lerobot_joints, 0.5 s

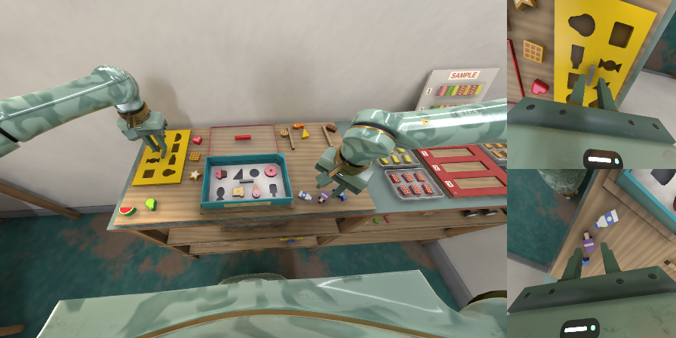R joints 111 56 -119 133 -123 84 -81, 362 -228 65, 0 1 -100, 72 69 1, 34. L joints 91 45 -89 85 116 -101 71, 555 282 65, 0 0 -100, 0 100 0, 22. Torso joints 285. Base. Camera 158 -6 488, 56 -4 -83, -7 -100 0
{"right_j1.pos": 111.1, "right_j2.pos": 56.5, "right_j3.pos": -119.2, "right_j4.pos": 133.5, "right_j5.pos": -123.1, "right_j6.pos": 84.0, "right_j7.pos": -81.4, "right_grip.pos": 31, "left_j1.pos": 90.5, "left_j2.pos": 45.2, "left_j3.pos": -89.2, "left_j4.pos": 84.7, "left_j5.pos": 115.6, "left_j6.pos": -101.3, "left_j7.pos": 71.0, "left_grip.pos": 20, "t1.pos": 285.2, "forward.pos": 0.0, "left.pos": 0.0, "turn_left.pos": 0.0}

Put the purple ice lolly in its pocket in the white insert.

{"right_j1.pos": 110.2, "right_j2.pos": 57.1, "right_j3.pos": -120.2, "right_j4.pos": 133.6, "right_j5.pos": -124.7, "right_j6.pos": 83.6, "right_j7.pos": -81.0, "right_grip.pos": 31, "left_j1.pos": 90.6, "left_j2.pos": 45.1, "left_j3.pos": -89.2, "left_j4.pos": 84.7, "left_j5.pos": 115.6, "left_j6.pos": -101.3, "left_j7.pos": 71.1, "left_grip.pos": 20, "t1.pos": 285.3, "forward.pos": 0.0, "left.pos": 0.0, "turn_left.pos": 0.0}
